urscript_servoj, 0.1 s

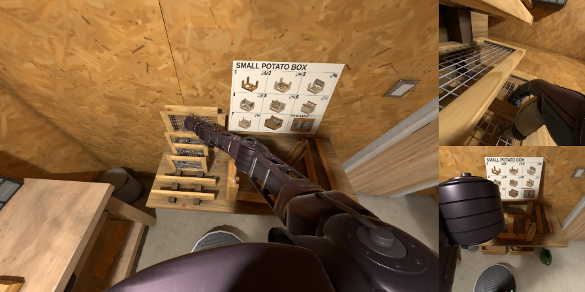R joints 54 3 -71 37 -13 -8 -1, 711 10 177, 85 -24 -47, 27 96 0, 41, tips 13 13 104, 20 67 105, 5 66 105, -9 34 56, -18 32 50. Torso joints 921. Base. Head -11 54. Camera 123 -16 752, 57 -11 -81, -20 -98 0
servoj([0.9401, 0.0609, -1.2353, 0.6396, -0.2320, -0.1412, -0.0116])
rq_move(125)
set_thumb([0.013, 0.013, 0.104])
set_index([0.020, 0.067, 0.105])
set_middle([0.005, 0.066, 0.105])
set_ring([-0.009, 0.034, 0.056])
set_little([-0.018, 0.032, 0.050])
set_torso([0.921])
set_base([0.000, 0.000, 0.0000])
set_head([-0.1991, 0.9498])

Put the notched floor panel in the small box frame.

servoj([0.9402, 0.0613, -1.2358, 0.6412, -0.2316, -0.1426, -0.0116])
rq_move(143)
set_thumb([0.013, 0.018, 0.104])
set_index([0.020, 0.062, 0.105])
set_middle([0.005, 0.061, 0.105])
set_little([-0.017, 0.032, 0.050])
